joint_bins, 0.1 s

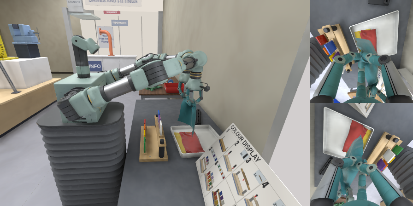R joints 114 8 -107 51 -101 116 9, 610 -76 305, 0 1 -100, -99 13 0, 10, tips 0 -7 142, -18 -10 133, -8 7 142. L joints 112 9 -102 51 -109 120 16, 610 79 304, 0 0 -100, 97 26 0, 3, tips 0 10 146, 6 -5 144, -9 -5 144. Torso joints 340. Base. Camera 331 -830 617, 9 93 -37, 100 -9 1

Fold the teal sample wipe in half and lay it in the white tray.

128 128 128 128 128 128 128 0 128 128 128 128 128 128 128 128 128 128 128 128 128 128 128 128 0 128 128 128 128 128 128 128 128 128 128 128 128 128
